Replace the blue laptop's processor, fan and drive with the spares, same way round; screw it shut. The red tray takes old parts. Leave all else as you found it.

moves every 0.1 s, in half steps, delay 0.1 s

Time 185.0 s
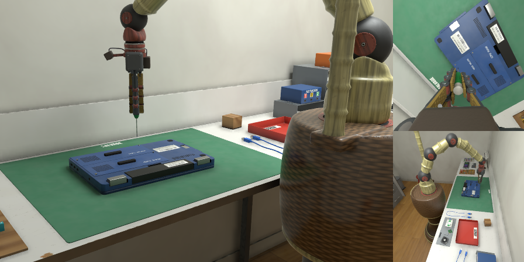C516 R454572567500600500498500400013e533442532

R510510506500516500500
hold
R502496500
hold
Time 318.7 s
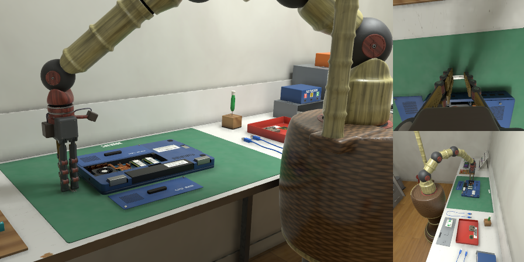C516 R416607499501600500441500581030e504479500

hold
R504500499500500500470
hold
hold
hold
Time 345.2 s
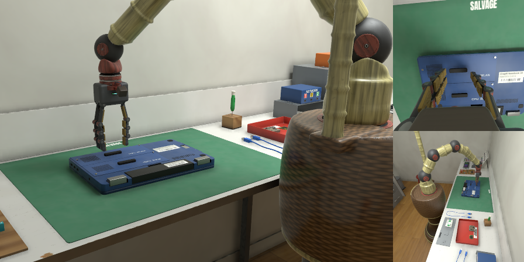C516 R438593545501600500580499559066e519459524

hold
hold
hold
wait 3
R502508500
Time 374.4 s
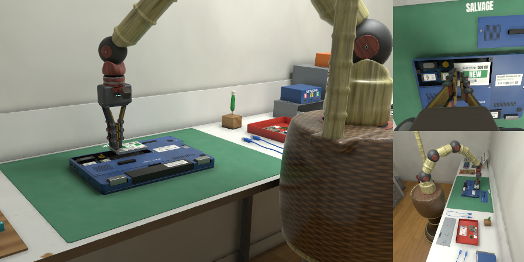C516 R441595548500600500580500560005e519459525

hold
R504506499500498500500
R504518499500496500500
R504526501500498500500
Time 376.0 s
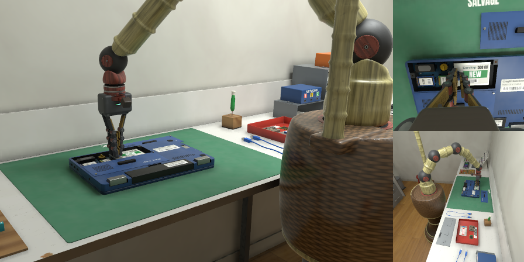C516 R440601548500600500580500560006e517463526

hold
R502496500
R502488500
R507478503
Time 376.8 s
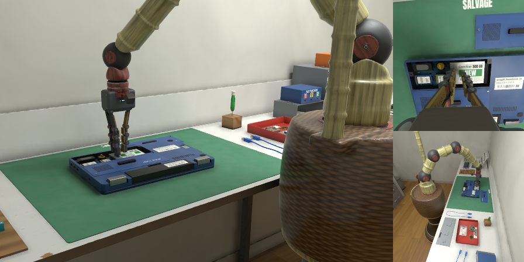C516 R444599551500600500580500560016e520460527

R522512515
R510514506
R506516499
R507516496
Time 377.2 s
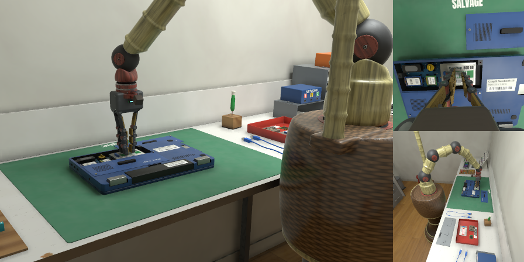C516 R448601554500600500580500560016e521460529

R509522496
R511530495
R513538495
R515546494
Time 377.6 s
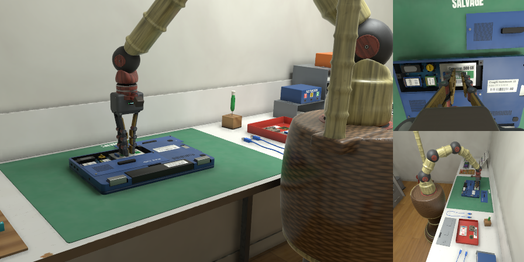C516 R448602554499600500580501560016e521461529

R517552494
R519558494
R519560494
R519558494
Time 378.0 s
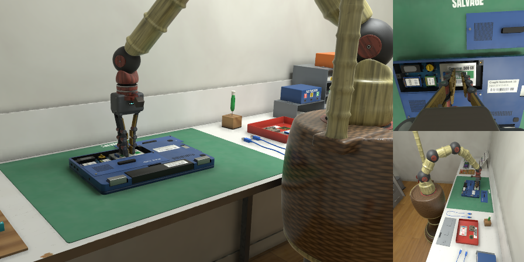C516 R448602554499600500580501560016e520462530

R515542494
R509522496
R506506499
R502494500
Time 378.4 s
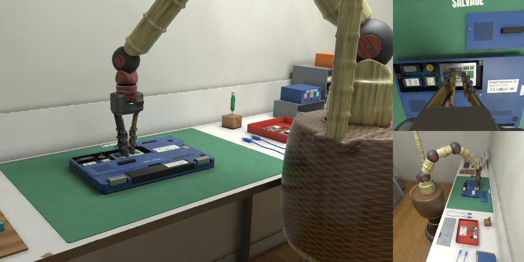C516 R448602554500600500580500560016e520461530

R502490500
hold
hold
hold
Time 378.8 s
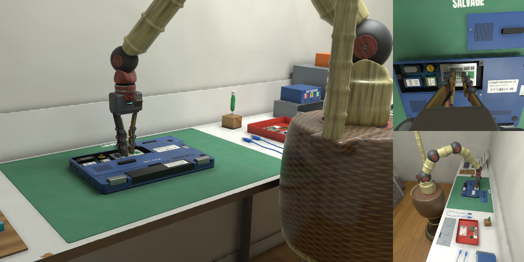C516 R448602554500600500580500560016e521460529

hold
hold
R502482500500500500540
R502466501500500500540
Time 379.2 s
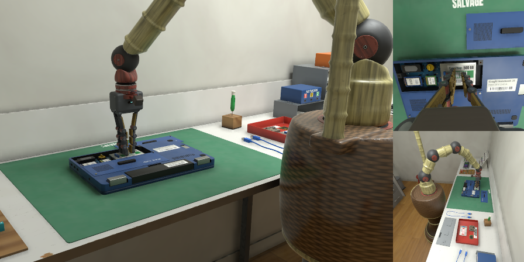C516 R448601554500600500580500560016e521460529

R505452511500500500540
R512450524500500500540
R519458557500500500540
R529472590500500500538
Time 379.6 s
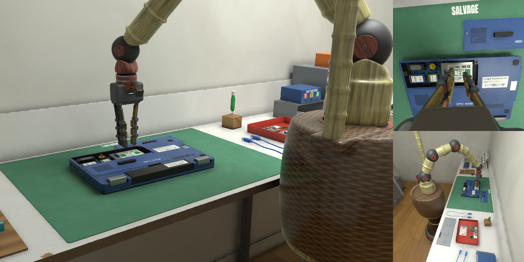C516 R448594555500600500580500560024e524455530

R534484613
R536492619
R537500617
R536508609
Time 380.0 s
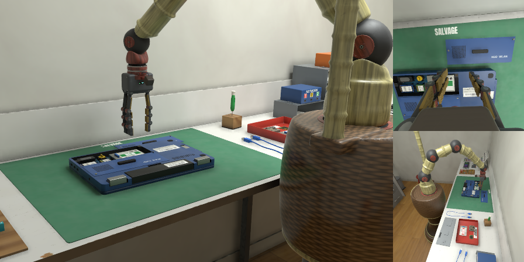C516 R455590578500600500580500560063e529455540

R529518590
R521528565
R512528534
R507522511
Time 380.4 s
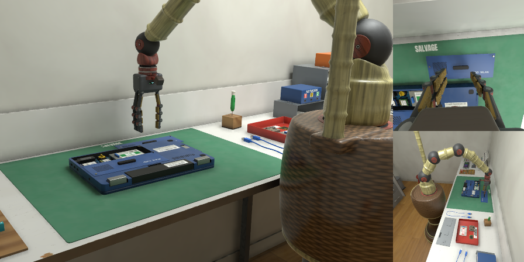C516 R460594597500600500580500560066e530460551

R504510499
R503502497
hold
hold
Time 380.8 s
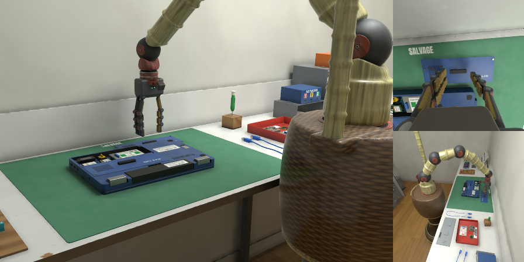C516 R461597599500600500580500560066e529462552

R502496500
hold
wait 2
R502508500500502500500
R502522500500504500500
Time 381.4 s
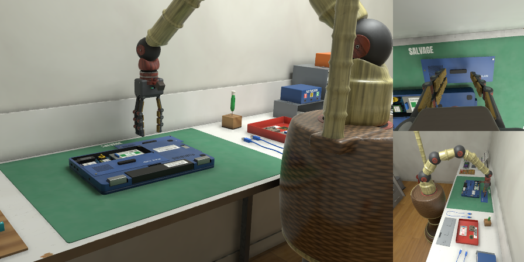C516 R460597599500600500580500560066e529462552

R502534500500502500500
R500534500500498500500
R502526500
R502512500
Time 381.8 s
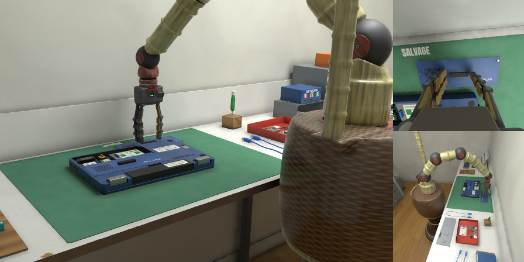C516 R460605599501600500580499560066e527467553

R504502499
hold
hold
hold
R504498499500500500474
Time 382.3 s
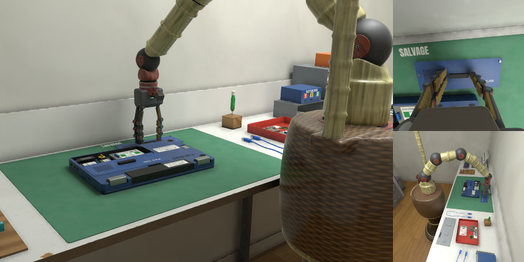C516 R460606599500600500580499560066e527468554

hold
hold
hold
hold
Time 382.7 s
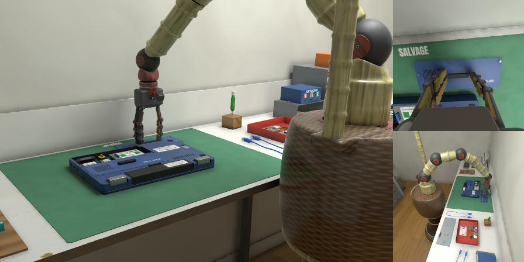C516 R460606599501600500580499560065e527468554

hold
hold
hold
hold
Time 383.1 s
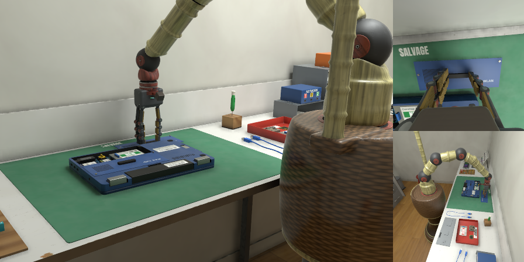C516 R460606599500600500580499560055e527468554

hold
hold
hold
hold
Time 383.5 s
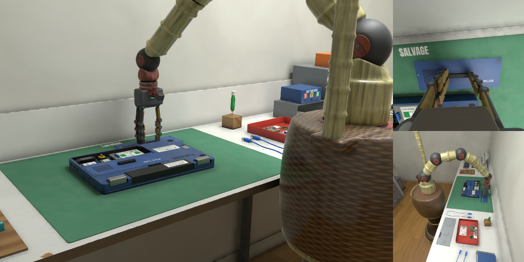C516 R460606598500600500580499560054e527468554

hold
R502480501
R502462501
R500434500500500502500
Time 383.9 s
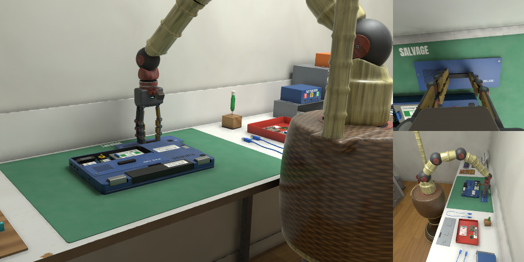C516 R460604599501600500580499560054e527468553

R501422494
R490426474
R480446447
R464464416500498498500
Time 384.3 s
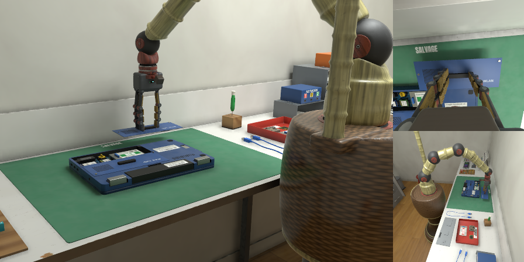C516 R459591595500600501580500560054e530459550

R454478392
R449488378500496500500
R449494376
R452500380
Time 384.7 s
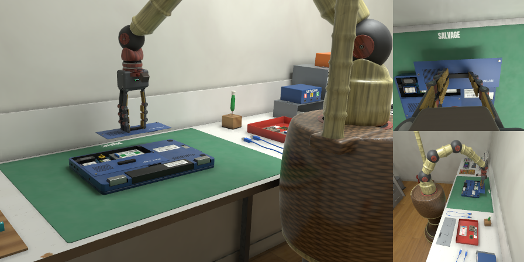C516 R449587573501600501579499561054e527455538

R453506386498498500500
R461516402
R470524425
R486528456
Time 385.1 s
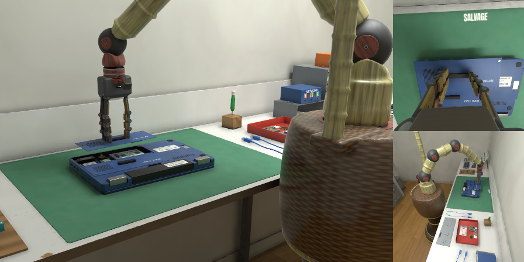C516 R440590550501600501578498562054e521457527

R496522482499500502500
R501512498
hold
hold
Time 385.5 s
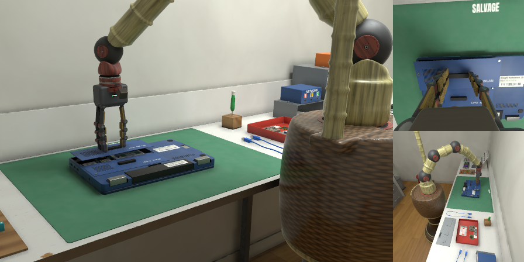C516 R438595546500600500579500562054e518460524

hold
hold
hold
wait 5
R504500499500504500500
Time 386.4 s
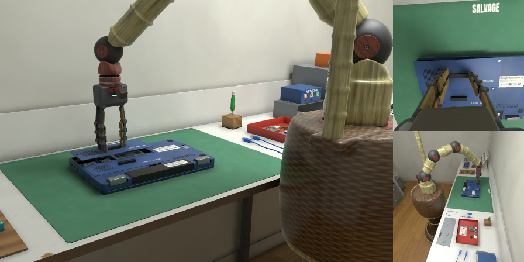C516 R438594546500600500579500562054e518460524

R504504499500506500500
R504506499
R502506500
R502504500
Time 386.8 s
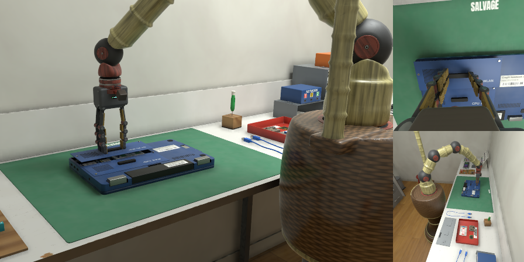C516 R438596546500600500580500560054e518461525

R504502499
R504500499
R504500499
hold
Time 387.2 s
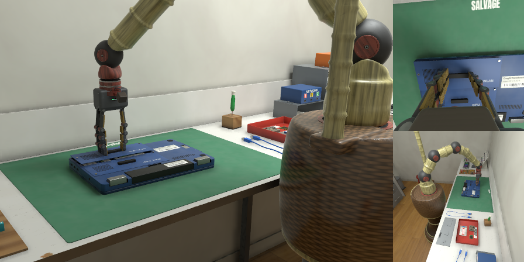C516 R438597546500600500580500560054e517462525

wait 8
R504492499500498500500
R504492499500500500500
R502494500
R502498500500502500500
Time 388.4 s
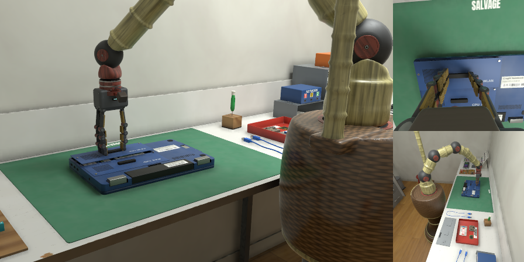C516 R438597546500600500580500560054e517461525

R502500500
hold
hold
hold
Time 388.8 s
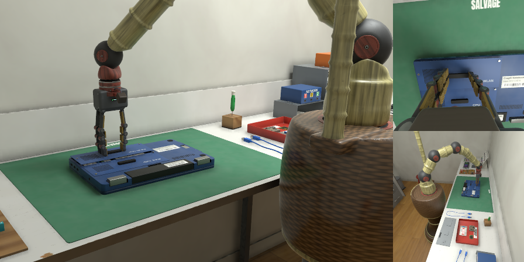C516 R438598546501600500580499559054e517462525

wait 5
R502498501
R502502501
R502504500
R502504500
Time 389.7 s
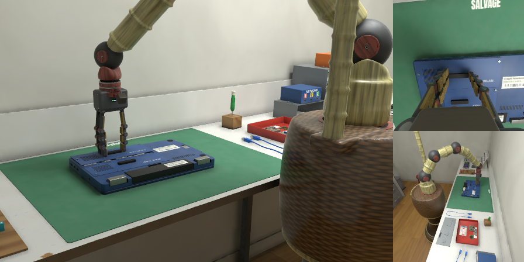C516 R438598546501600500580499559054e517462525

R504504499
R506510499
R508516498
R510522498
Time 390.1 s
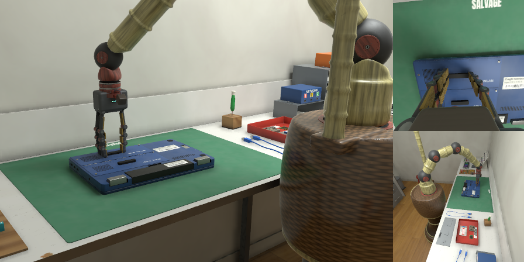C516 R438599546500600500580500560054e516463525

R512526497
R514532497
hold
hold
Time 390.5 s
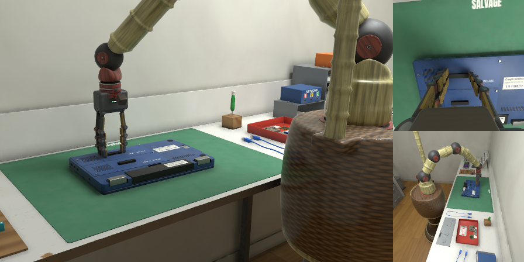C516 R438599546500600501580500559054e516464525

R510522498
R508512498
R506504499
R504500499
